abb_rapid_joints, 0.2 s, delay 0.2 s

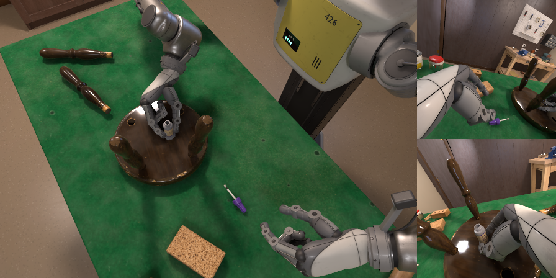R joints 68 56 -58 123 -137 57 -61, 575 4 45, 13 76 -64, 98 -17 0, 7, tips 16 35 134, 17 68 135, 7 49 67, -11 47 60. L joints 42 114 -62 125 2 15 156, 521 324 132, 9 -81 -59, -99 -11 0, 20, tips 14 -25 134, 16 -76 135, 7 -47 80, -11 -43 72. Torso joints 579. Camera 698 327 640, -29 -37 -88, -83 56 4
T_ROB_R: MoveAbsJ [68.4,55.7,-57.6,123.1,-137.2,57.0,-61.2], vmax, fine, tool0;
T_ROB_R: g_MoveTo 6.6;
T_ROB_R: Set_thumb [16.1,35.3,133.5];
T_ROB_R: Set_index [17.1,67.6,135.4];
T_ROB_R: Set_middle [6.6,48.6,66.9];
T_ROB_R: Set_ring [-10.8,46.7,59.7];
T_ROB_L: MoveAbsJ [42.4,113.8,-62.2,124.7,1.6,14.9,156.3], vmax, fine, tool0;
T_ROB_L: g_MoveTo 19.6;
T_ROB_L: Set_thumb [14.4,-25.4,134.1];
T_ROB_L: Set_index [16.3,-75.7,135.2];
T_ROB_L: Set_middle [6.8,-46.8,79.8];
T_ROB_L: Set_ring [-10.6,-43.2,71.9];
Set_torso [579.3];

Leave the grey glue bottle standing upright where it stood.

T_ROB_R: MoveAbsJ [68.3,55.6,-57.7,123.1,-137.4,57.0,-61.2], vmax, fine, tool0;
T_ROB_R: g_MoveTo 0.0;
T_ROB_R: Set_thumb [16.5,42.9,131.1];
T_ROB_R: Set_index [18.3,57.8,132.7];
T_ROB_R: Set_middle [6.5,48.3,67.4];
T_ROB_R: Set_ring [-10.9,46.9,59.6];
T_ROB_L: MoveAbsJ [42.4,113.7,-62.2,124.8,1.6,14.8,156.3], vmax, fine, tool0;
T_ROB_L: g_MoveTo 19.4;
T_ROB_L: Set_thumb [14.4,-24.8,134.0];
T_ROB_L: Set_index [16.2,-74.6,135.4];
T_ROB_L: Set_middle [6.6,-47.7,79.1];
T_ROB_L: Set_ring [-10.6,-43.4,71.8];
